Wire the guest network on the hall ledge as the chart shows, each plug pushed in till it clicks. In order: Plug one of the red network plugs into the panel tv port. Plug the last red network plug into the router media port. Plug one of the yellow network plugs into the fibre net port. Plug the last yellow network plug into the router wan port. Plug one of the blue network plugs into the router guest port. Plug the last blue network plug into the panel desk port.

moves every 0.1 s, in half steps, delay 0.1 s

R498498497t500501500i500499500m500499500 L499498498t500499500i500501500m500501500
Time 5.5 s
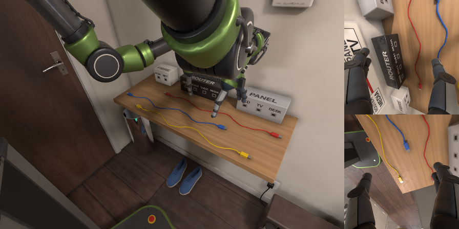C540 R545605384500600500583500556126t500425646i512574647m488574647e515523324 L525605430540588527427548451126t500575645i512426647m488426647e444548375

R511504485502500499500t500509500i500491500m500491500 L492502496t500491500i500509500m500509500
R532514465507500495500t500512500i500488500m500488500 L480510492500500503500t500488500i500512500m500512500
R558528437509498491500t500511500i500489500m500489500 L464518487498498504500t500489500i500511500m500511500
R578538410512496489500t500510499i500490499m500490499 L449524480497498507500t500489500i500511500m500511500
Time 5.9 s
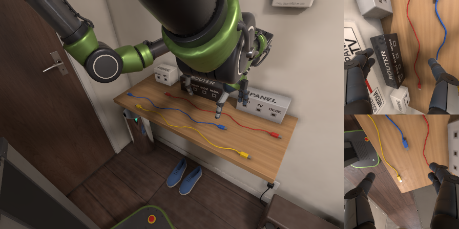C540 R549607380502600502583497556108t500437646i512562647m488562647e516527320 L522606430539588526427547450109t500564646i512438647m488438647e442548374

R589544387511496487500t500511500i500489500m500489500 L441528476497496507500t500489500i500511500m500511500
R589544373512496486500t500511500i500489500m500489500 L437530474497498507500t500489500i500511500m500511500
R582542363510496486500t500512500i500488500m500488500 L435530475497496507500t500489500i500511500m500511500
R573538357508496484500t500511500i500489500m500489500 L435530475495498506500t500489500i500511500m500511500
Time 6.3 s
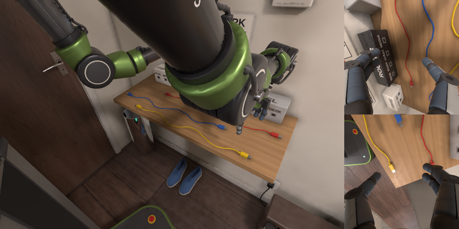C540 R564614362508599509581488558082t500450646i512549647m488549647e516536305 L513611426535590525426543448083t500551646i512451647m488451647e436551370

R562534353507494485500t500511500i500489500m500489500 L434530473495496506500t500489500i500511500m500511500
R551528348504494485500t500512500i500488500m500488500 L434528473495498506500t500489500i500511500m500511500
R539524345502494486500t500512500i500488500m500488500 L433528472496498508500t500489500i500512500m500512500
R530520341500494486500t500512500i500488500m500488500 L432526470496498508500t500488500i500512500m500512500
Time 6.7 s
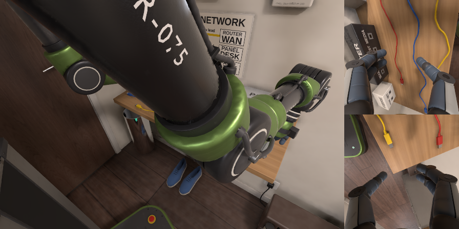C540 R574619338515598513578480560054t500464646i512535647m488535647e511544290 L502616422531592523425539446057t500537646i512464647m488464647e429552366

R517514338498494487500t500512500i500488500m500488500 L434524469496496508500t500488500i500512500m500512500
R504510337496494488500t500505499i500496499m500496499 L434522469496496508500t500497499i500502499m500502499
R494504350496496488500t500516495i500488497m500488497 L439520470496498508500t500489497i500509498m500509498
R487502372495496489500t500503499i500498499m500498499 L447518474495498506500t500495500i500505500m500505500
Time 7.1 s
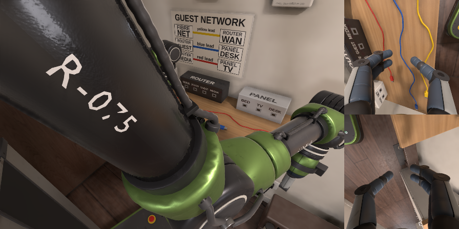C540 R576622312521597513574475562031t500476645i512524646m488524646e501550277 L492620417527594522425534444037t500527645i512473646m488473646e422553361

R487498409t500513496i500489498m500489498 L462512481i500504500m500504500
R492498447t500497502i500500501m500500501 Lt500497500i500502500m500502500
Rt500507498i500494499m500494499 Lt500484494i500512496m500512496
R498500494t500494503i500503502m500503502 Lt500499500i500500501m500500501
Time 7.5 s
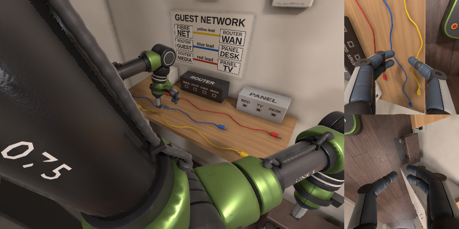C540 R575621300524596512572474564019t500482644i512518645m488518645e495552272 L487622415525595520425532443021t500518644i512480645m488480645e420553359

Lt500504501i500499501m500499501
Lt500509503
Ri500502500
Rm500501500 Li500499500m500499500
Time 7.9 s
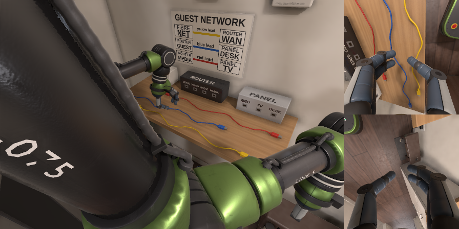C540 R575622300524596512573474564025t500478646i512521647m488521647e495552272 L487622415525595520425532443026t500522645i512479646m488479646e420554359

R496498498 L496498498
R496498498 L496498498
hold
hold
hold
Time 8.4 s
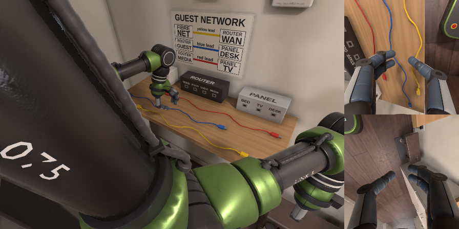C540 R574622300524596512573474564026t500478646i512521646m488521647e494552272 L487622414525595520425532443027t500523645i512479646m488479646e419554359

B503501502
B512505508
B523510516
L502502506 B534514524
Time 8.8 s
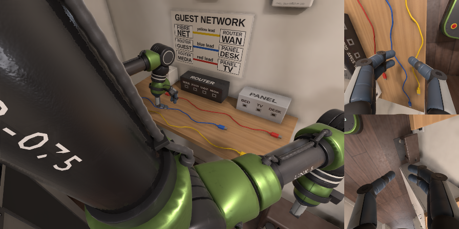C540 R576621307524596513571473565026t500478646i512521646m488521647e498552278 L486621419525594521426533441027t500523645i512479646m488479646e421554363

B543518530
B549521535
B552523537
B551523537
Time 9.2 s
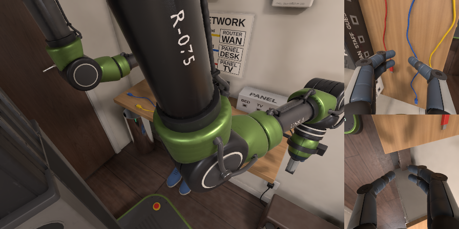C540 R587622341523596514564474572026t500478646i512521646m488521647e511552303 L487622444522595523432532434027t500523645i512479646m488479646e426554380

B548522534
B543519531
B535515525
B525510518
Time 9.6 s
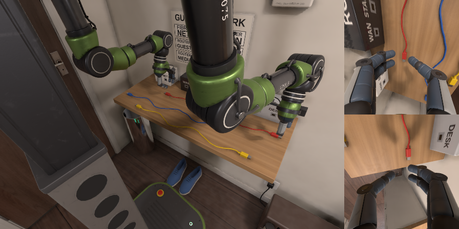C540 R593622373521596516557474578026t500478646i512521646m488521647e520552327 L483622466520595525438532428027t500523645i512479646m488479646e429554396

B514505510
hold
hold
hold
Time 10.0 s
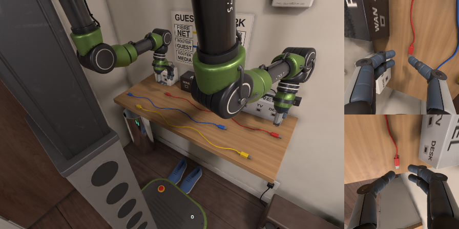C540 R594621378521596517556474579026t500478646i512521646m488521647e522552332 L482621469520595525440532427027t500523645i512479646m488479646e429554399

hold
hold
hold
hold
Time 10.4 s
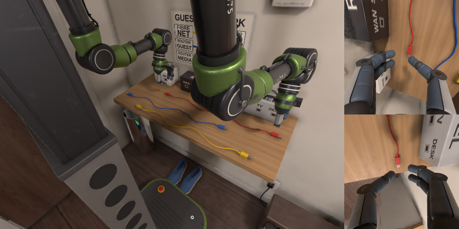C540 R594622378521596517556474579026t500478646i512521646m488521647e523552332 L483621469520595525440532427027t500523645i512479646m488479646e430554400

hold
hold
R503526503494500507500 L500528500490500508500
R511554511489502515500 L502558506479498517500
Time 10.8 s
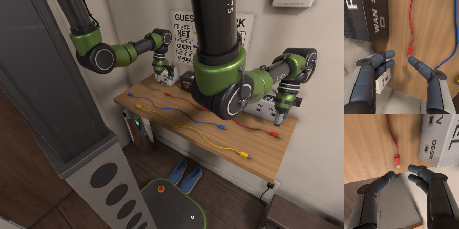C540 R594622378521596516556475579026t500478646i512521646m488521647e523552333 L482622469519595524439531427027t500523645i512479646m488479646e430553400

R513576516482502525500 L503578507470498523500
R511578517479504528500 L500578506467498524500
R504566509481502527500 L496564502469498524500
R494550502483502522500 L491548495474500521500
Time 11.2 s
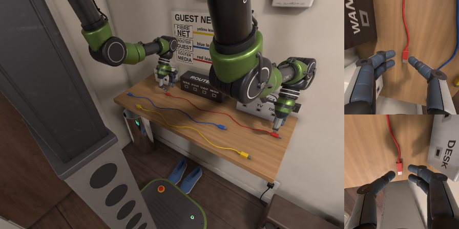C540 R596635381507600506560491580026t500478646i512521646m488521647e537547343 L483635470506599508438510423027t500523645i512479646m488479646e440551413

R490540497489502515500 L493536492482500514500
R492534497 L493532492
R494528496 L496528495
R497522497 L497524499
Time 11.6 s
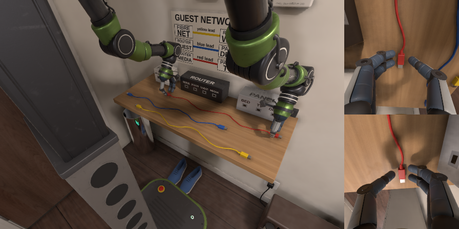C540 R595641380500600501561499579026t500478646i512521646m488521647e545542349 L481641469500600500437500422027t500523645i512479646m488479646e445549420

R499514498 L500516500
L500508500
hold
hold
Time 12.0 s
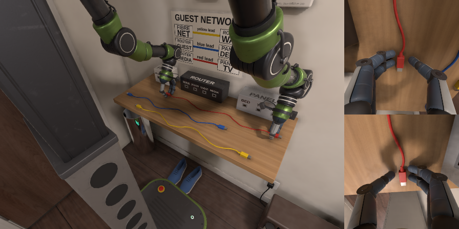C540 R595643380500600500561500579027t500477646i512521646m488521647e547541350 L481643469500600500437500422027t500523645i512479646m488479646e446549421

hold
R499500498
R500498500t500504500i500496500m500495500 L499498498t500496500i500504500m500504500
Rt500505500 Lt500495500
Rt500505500i500495500m500495500 Li500504500m500504500
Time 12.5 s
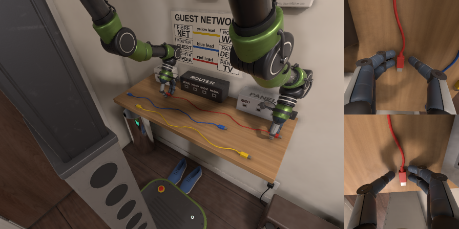C540 R595643380500600500561500579024t500479646i512520646m488519647e547541350 L481643469500600500437500422024t500521645i512480646m488480646e446549421

Rt500505500i500495500m500495500 Lt500495500i500504500m500504500
Rt500505500i500495500m500495500 Lt500495500i500504500m500504500
Rt500505500i500495500m500494500 Lt500495500i500504500m500504500
Rt500501500i500495500m500499500 Lt500495500i500504500m500505500
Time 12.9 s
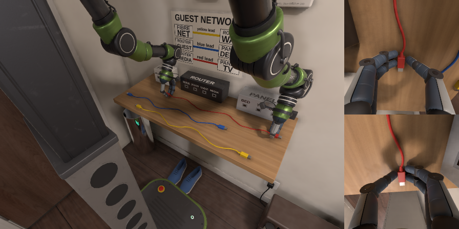C540 R595643380500600501561500579013t500484646i512514646m488514647e547541350 L482643469500600500437500422014t500515645i512485646m488484647e446549421

Ri500495500 Lt500501500i500504500m500499500
Rt500504498i500499499m500496498 Li500505500
Rt500510497i500496498m500491497 Lt500498499i500500499m500502499
Rt500514494i500493496m500488495 Lt500492497i500502498m500506498
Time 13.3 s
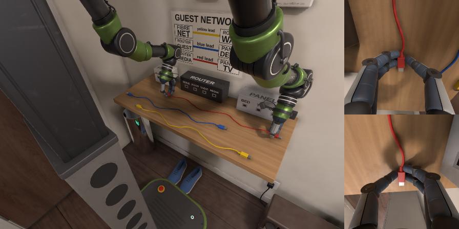C540 R595643381500600501561499579011t500485646i512512647m488514647e547541350 L482643469500600500437500422012t500516646i512488647m488484647e446549421

Rt500511496i500493497m500490497 Lt500487495i500505497m500510497
Lt500487495i500509497m500511497
Rt500510496 Lt500488495m500511496
Rm500490496 Lt500488495
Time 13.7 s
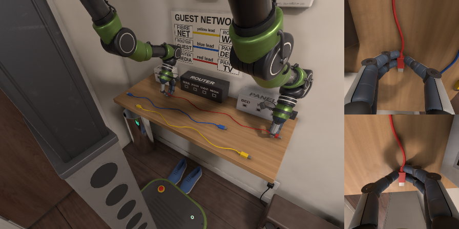C540 R595643380500600501561499579009t500487645i512512646m488513647e547541350 L482643469500600500437500422009t500512645i512488646m488485647e445549421

Rt500511496i500493497
Rm500489496 Lm500512496
Ri500492497 Li500509497
Rt500511495 Lt500487494i500510496
Rt500512495
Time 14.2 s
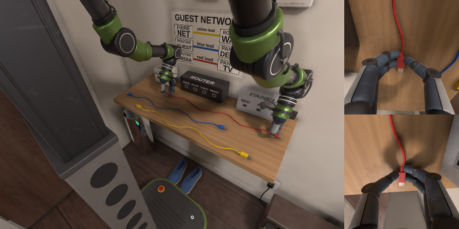C540 R595643381500600501561499579009t500487645i512512646m488513647e547541350 L482643469500600500437500422009t500512645i512488646m488485647e445549421

hold
R497496499t500512495i500491497m500488496 L497498499502500499500
R497486499 L499486498505500496500
R497472499500496500500m500488495 L501474497510502492500
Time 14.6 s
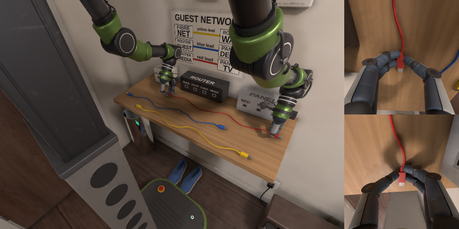C540 R595643380500600501561499579008t500487645i512512646m488514647e546541350 L482643469500600500437500422008t500512644i512488646m488485647e445549420

R492460507502480499500t500513495i500491496m500487495 L520460485514518488500
R483456516504460500500 L542454470514538488500
R477460522504444500500t500513494i500490496 L562460455511554489500
R473470524504434500500 L572470449506564493500
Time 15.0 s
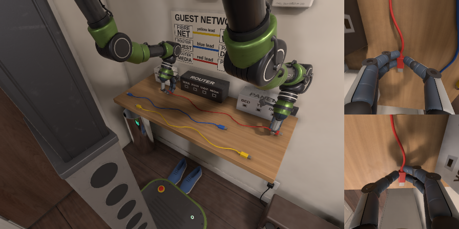C540 R594637382500600502550498587008t500487645i512512646m488513647e540545347 L486637467507600507429510430008t500512644i512488646m488485647e441551412

R474482526504432500500 L578480447501566497500
R475488528504430500500 L580486446498568501500
R474492526504432500500 L581492445495568504500
R474494526504432500500 L581494443494568507500
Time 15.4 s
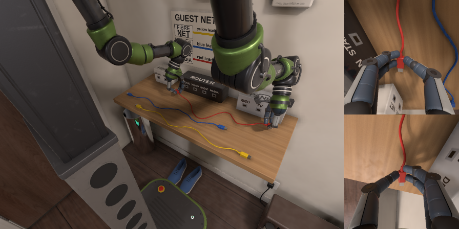C540 R590634387498600504514496599008t500487645i512512646m488513647e533547346 L498634458510599504409511461008t500512644i512488646m488485647e445551411

R472496527504432500500 L582496443494566507500
R474498526504430500500 L582496443495566504500
R474498526504430500500 L582498443498566501500
R474500526506430500500 L580498442499568498500
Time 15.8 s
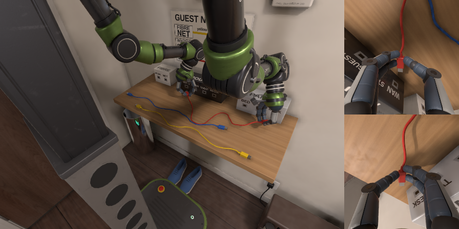C540 R586633391496600506476494597008t500487645i512512646m488513647e528549344 L512633449507600498400507497008t500511644i512488646m488485647e454548411

R474500526506432500500 L576500443498568496500
R476500525504432500500 L571500447500568496500
R479502522504432500500 L562502451500568496500
R482502520504432500500 L556502458500566494500
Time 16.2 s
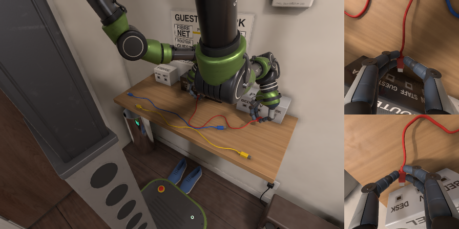C540 R582634395493600506441491580008t500487645i512512646m488514647e523550341 L525634440507600495407508535008t500511644i512488646m488485647e461547409

R486504514504438500500 L545504467500560496500
R489504511504448498500 L535504475500550496500
R492502507502466499500 L522502485501534497500
hold
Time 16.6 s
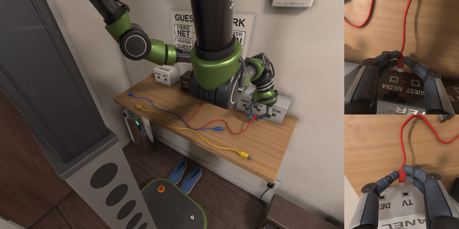C540 R580634398491599505418489556008t500487644i512512646m488514647e521551338 L532634435507599493423510563008t500511644i512488646m488485647e464546407

hold
R497498499502498499500
L497500499
hold
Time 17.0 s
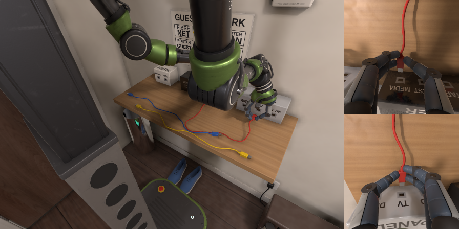C540 R579635398491599505415489552008t500487644i512512646m488514647e520552338 L533634434507599492426510567008t500511644i512488646m488485647e464546406

hold
hold
R510498515498500501500 L510498515499500503500
R523496530499500503500 L523498530500498504500
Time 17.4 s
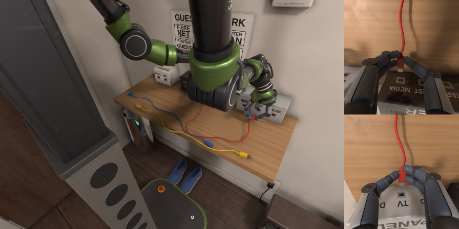C540 R579635398491599506415489552008t500487644i512512646m488514647e520551338 L533635434507599493426510567008t500511644i512488646m488485647e464545407

R530496535 L530496535
R525498531 L525498531
R519498525 L518498523
R512496519 L512496519500500500500
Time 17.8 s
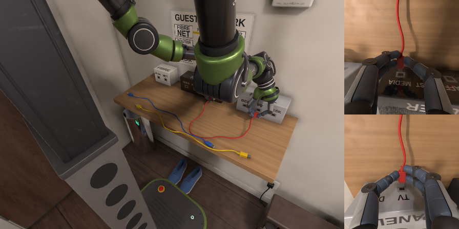C540 R584635404489599505415488552008t500487644i512512646m488514647e525549345 L538635440505600492426509566008t500511644i512488646m488485647e472541410

R511496517 L509496518
R512496519 L512496519
R515498522 L517498521
R519498525500500500500 L521496526
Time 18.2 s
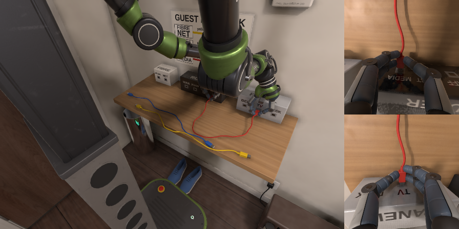C540 R586634406489599505415488552008t500487644i512512646m488514648e528548348 L539635442505600492426509566008t500511644i512488646m488484647e476539412

R517498521 L521496526
hold
R506498509 L507498508
R497496499 L499498498
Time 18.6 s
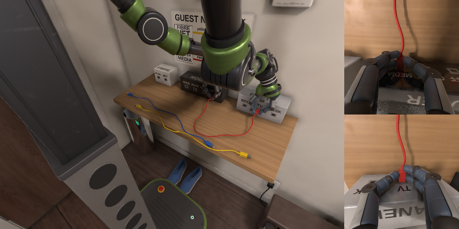C540 R587635408488599504415488552008t500488644i512512646m488514648e530547350 L540635444504600491426509566008t500511644i512488646m488485647e479536413

R496496495 L498496494
R493496494 L495496493
R493496494 L495496493
hold
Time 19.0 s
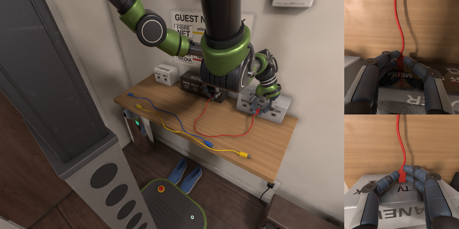C540 R587634407489599505415488551008t500488644i512512646m488514648e528548348 L540635443505600492426509566008t500511644i512488646m488485647e476538412

hold
hold
R497498497t500512495i500491496 L497498497t500488495
Rt500507497i500496497m500492496 Lt500493497i500504498m500508496
Rt500497500i500505499m500502498 Lt500504500i500495500m500499499
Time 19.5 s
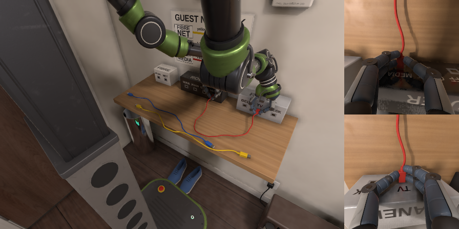C540 R587634407489599505415488552008t500487644i512512646m488514648e528548348 L540635443505600492426509566008t500512644i512488646m488485647e476539412

R495492493t500490501i500511500m500508499 L496492495t500511501i500489500m500493499
R491476489t500489501i500511501m500509499 L487476490500498500500t500512501i500489501m500492500
R485460480500504500500t500494501i500505501m500505500 L473458487500494500500t500507501i500495501m500496500
R473454466500520500500t500498500i500502500 L439456493501478497500i500498500
